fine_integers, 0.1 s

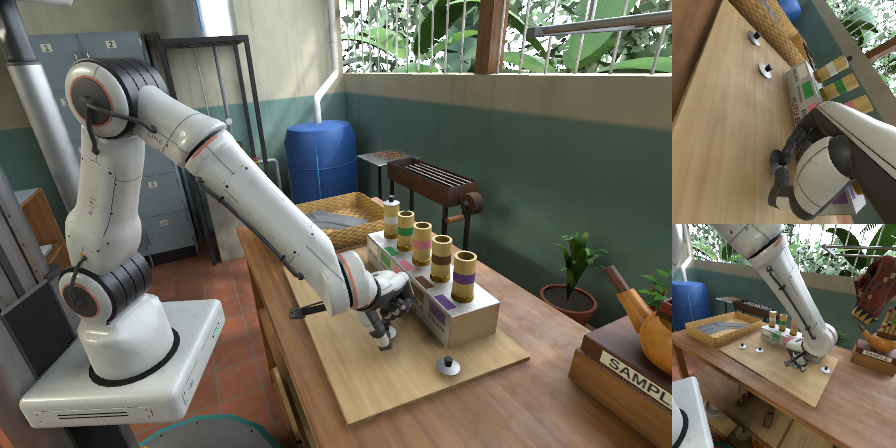R 592 44 26, 34 5 -94, 17 98 12, 9, tips 24 44 154, 25 86 157, 9 62 106, -14 57 93, -30 56 85. Base. Camera 518 -566 568, -3 91 -42, 100 0 -7
59171,4395,2567,2661,27884,1243,894,2404,4369,15430,2516,8628,15675,897,6158,10556,-1361,5685,9341,-2986,5583,8461,0,0,0

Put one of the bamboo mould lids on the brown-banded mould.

59179,4425,2530,2664,27877,1258,456,2405,4664,15480,2525,8261,15666,891,6176,10565,-1364,5650,9292,-2955,5584,8482,-1,5,3
